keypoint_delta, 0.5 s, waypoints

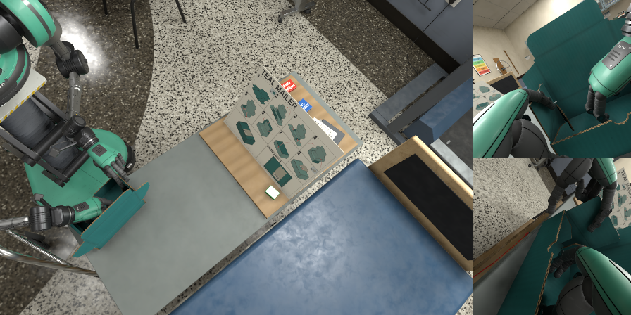R -349 1122 210, 24 95 -19, 70 -4 72, 49, tips 15 15 125, 24 79 125, 6 79 125, -10 40 66, -21 39 60. L -305 1067 330, 33 83 -44, -73 52 44, 75, tips 15 -2 124, 24 -92 126, 4 -92 125, -10 -41 66, -22 -39 59. Base. Camera 1141, 11 92 37, 99 -12 0

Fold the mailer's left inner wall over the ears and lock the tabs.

R499515500508500513487501492t504509499i503503501m500500500r500500500l500500500 L501501498495501501502497496t500500500i498500500m511499500r500500499l500500500 B500500500
